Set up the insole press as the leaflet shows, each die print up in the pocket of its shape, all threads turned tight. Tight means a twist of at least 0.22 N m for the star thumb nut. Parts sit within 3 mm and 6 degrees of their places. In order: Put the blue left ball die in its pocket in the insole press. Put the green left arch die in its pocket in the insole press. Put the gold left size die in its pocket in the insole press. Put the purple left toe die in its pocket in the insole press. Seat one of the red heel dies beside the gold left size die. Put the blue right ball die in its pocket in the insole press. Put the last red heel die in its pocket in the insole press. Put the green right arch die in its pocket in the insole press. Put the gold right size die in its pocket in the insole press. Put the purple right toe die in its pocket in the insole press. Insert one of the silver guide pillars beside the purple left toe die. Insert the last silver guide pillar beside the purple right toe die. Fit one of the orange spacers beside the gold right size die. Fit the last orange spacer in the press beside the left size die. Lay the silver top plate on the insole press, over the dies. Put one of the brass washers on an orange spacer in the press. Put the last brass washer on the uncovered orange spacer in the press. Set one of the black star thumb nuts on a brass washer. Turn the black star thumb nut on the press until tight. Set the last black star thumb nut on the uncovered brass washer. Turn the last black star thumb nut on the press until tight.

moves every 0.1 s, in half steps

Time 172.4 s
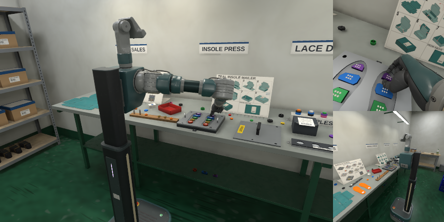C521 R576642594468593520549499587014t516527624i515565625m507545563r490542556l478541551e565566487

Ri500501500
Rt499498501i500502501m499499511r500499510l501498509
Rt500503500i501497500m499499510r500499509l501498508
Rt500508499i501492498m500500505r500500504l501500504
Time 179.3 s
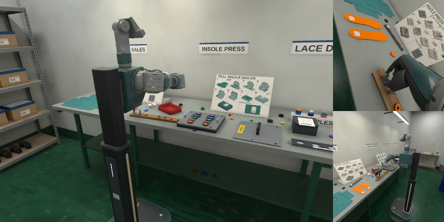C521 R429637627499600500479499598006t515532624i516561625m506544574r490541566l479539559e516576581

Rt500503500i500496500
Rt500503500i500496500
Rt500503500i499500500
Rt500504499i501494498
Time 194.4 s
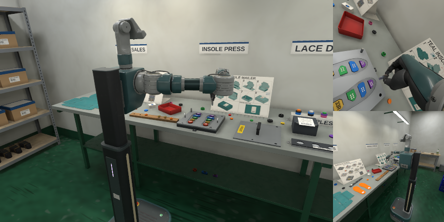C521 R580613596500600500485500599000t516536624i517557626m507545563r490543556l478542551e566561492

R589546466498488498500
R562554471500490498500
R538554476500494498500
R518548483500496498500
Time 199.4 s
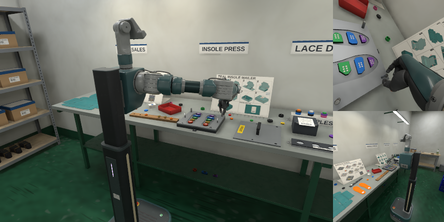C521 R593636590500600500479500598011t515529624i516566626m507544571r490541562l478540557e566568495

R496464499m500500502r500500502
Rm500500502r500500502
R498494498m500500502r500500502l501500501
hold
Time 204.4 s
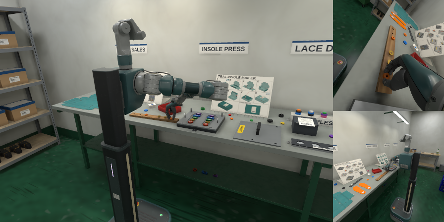C521 R503643592500600500420500560016t515531625i524561626m506563625r490540566l478539559e565575512

Rt502516494i498494497m500495497l501500497
Rt501512496i499494498m500495498r500500497
R498496500t501509497r500500497l501501497
R498478498m500494498r500500497e501486496
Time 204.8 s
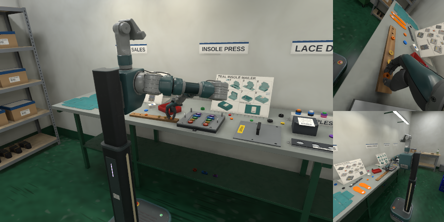C521 R503643592500600500420500560014t515533623i524561625m506563625r490540562l479540556e565575512

R504454491500498500500t501509498r500500497l500500498e503476484
R521430472500494500500r500500497l500500498e507464457
R541420452500490500500
R569430439500486500500t501511497r500501497l500501498
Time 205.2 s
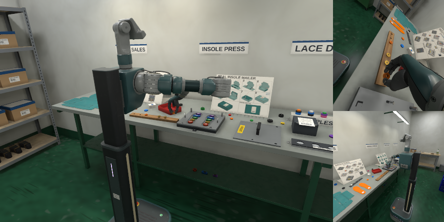C521 R509628585500600501417500556014t515532624i524561625m506562625r490540559l479540553e567568503

R590452434500484500500t501513496l500501498
R608476438500484502500t502514495i499494498m499493497
R616492446498484502500t502515495i499493498r500501499l500501499
R621502453498484500500
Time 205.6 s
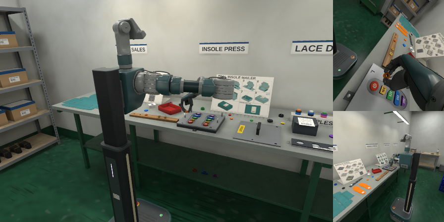C521 R533624572500600501411499546013t515533624i524561625m506562625r490542556l478541551e564564485

R622506455500482500500i498493498r499502499
R624508460500480500500
R622508465498480498500e502496502
R612508473498484498500e506496520
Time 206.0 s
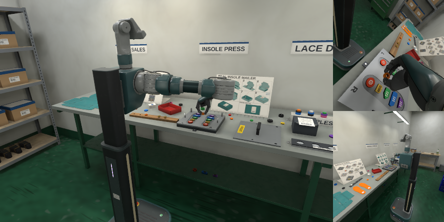C521 R559626564499600501406499533014t515533624i523561625m506562625r490543556l478542551e563564481

R602506482498488498500
R586508490
R569508495
R551512499
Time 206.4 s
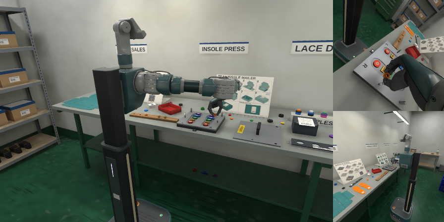C521 R576627562499600501405499530014t515533624i523561625m506562625r490543556l478542551e565564486

R537512500t501511497i499494498m500494498
R518508500t501509497i499495498m500495498
hold
hold
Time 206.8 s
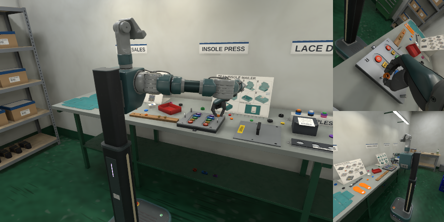C521 R580629562500600500405500530014t515532624i523561625m506562625r490543556l478542551e565565489

Ri500495499
R498500500
R497502497
R495504497
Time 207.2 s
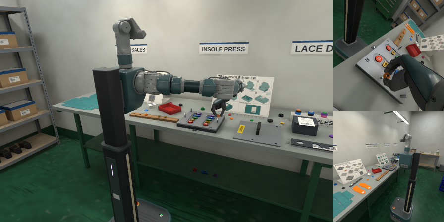C521 R580630562500600500405500530014t515533624i524561625m506562625r490543556l478542551e565565489

R494506499
R496506501
R495504503
R495504503
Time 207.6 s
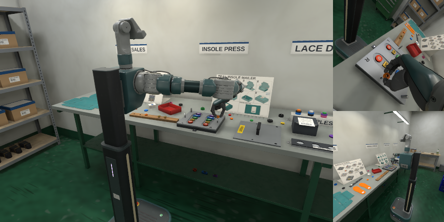C521 R579631562500600500405500530014t515533624i524561625m506562625r490543556l478542551e565566489

R496504501
R496506499
R497506497
R498506498
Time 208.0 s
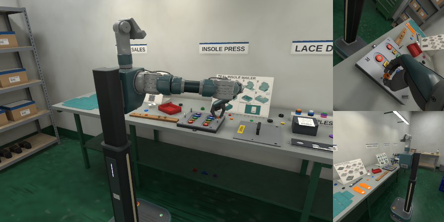C521 R579632562500600500405500530014t515533624i524561625m506562625r490543556l478542551e565566489

hold
hold
hold
R496506499
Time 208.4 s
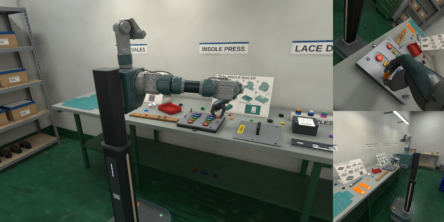C521 R579633563500600500405500530014t515533624i524561625m506562625r490543556l478542551e565566490

R496516499
R496526499
R498528500
R498524500
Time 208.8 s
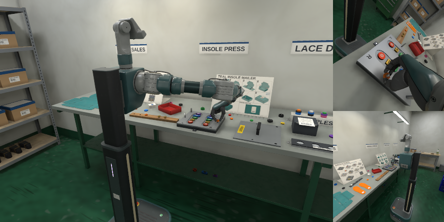C521 R579638563500600500405500530014t515533624i524561625m506562624r490543556l478542551e565568491

R498518498t500508498i499496499m500496499
R497510497t500503500i500499500m500499500
Rt500499500i500501500m500501500
Rt501499500i500501500
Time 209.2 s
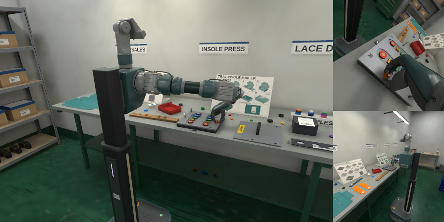C521 R579640562500600500405500530017t514531624i524562625m506564625r490543556l478542551e565569491

Rt501498500i500502500m500502500
Rt500498500i500503500m500502500
Rt500496500i500504500m500504500
Ri500505500r500499502l500499501
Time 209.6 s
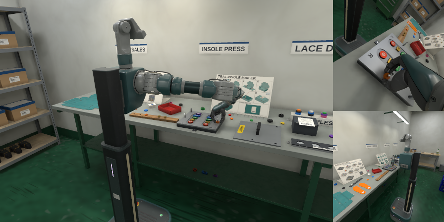C521 R579640562500600500405500530023t515528624i524565625m506567625r490543556l478542551e565569491

Rt500497500r500498504l501498503
Rt500498500r501497505l501497504
R498496500r500499506l501499505
R498486500t500499500
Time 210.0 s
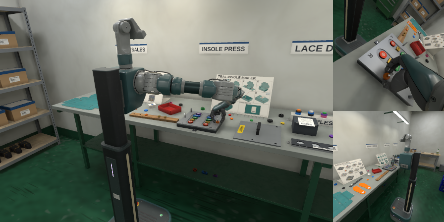C521 R579640562500600500405500530027t515526624i524568625m506568625r490540563l479539556e565569491

R496474499r500501503l500500502
R496460499m501501500r500500502l500500502
R494452499t500497500i499503500m501503500r500500502
R485448501l501500502
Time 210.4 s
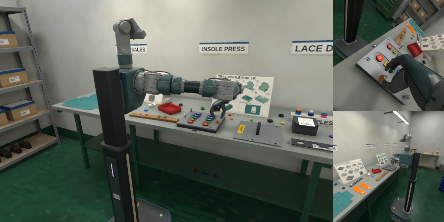C521 R579632562500600500405500530031t514524624i524570625m507570625r490541565l478539559e565567489

R470450506
R437448515i500501500
R405446524e498480481
R382454533
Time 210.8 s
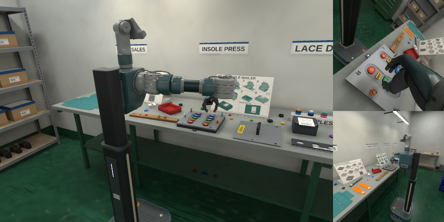C521 R565621566501600500405501530034t514523624i523571626m507571625r490541566l479539560e565564486

R374466542500498502500
R372482550500496502500
R373490554500494502500
R373496556502494502500
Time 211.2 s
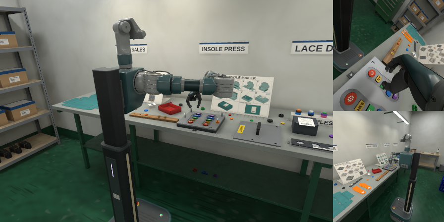C521 R538617577500600500404500527034t514523624i523571626m507571625r490541566l479539560e566564492

R373500558502494500500e506502573
R375506558500494500500
R375508558
R373512554
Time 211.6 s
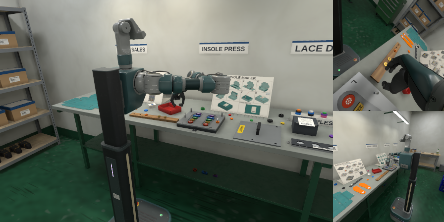C521 R516618588500600500403500524034t514523624i523571626m507571625r490541566l479539560e567565510

R372514550e485512597
R372520544502502500500e479508598
R372524542502504500500e473512596
R371530537502508500500e464512599
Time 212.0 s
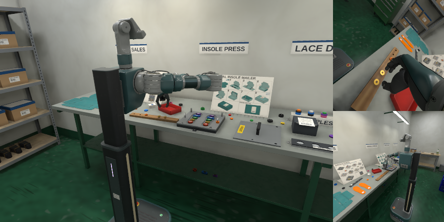C521 R486623600500600500403500526034t514523624i523571626m507571625r490541566l479539560e563567531

R373534536502512500500
R385532540502510500500
R400530546502506500500
R420524548
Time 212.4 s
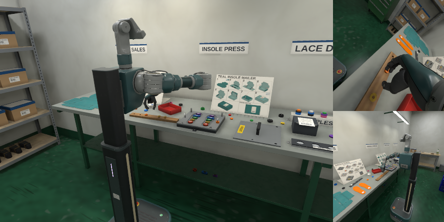C521 R463629609499600500405499531034t514523624i523571626m507571625r490541566l479539560e552571551

R437520546
R455518537e462506545
R469516528502498500500e471508530
R484508517
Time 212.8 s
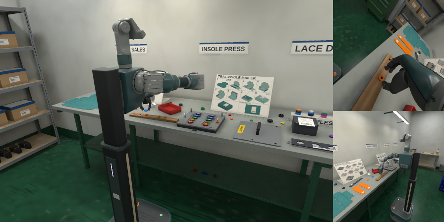C521 R454633616499600500405499530034t514523624i523571626m507571625r490541566l479539560e544573562

hold
hold
hold
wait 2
R498502500
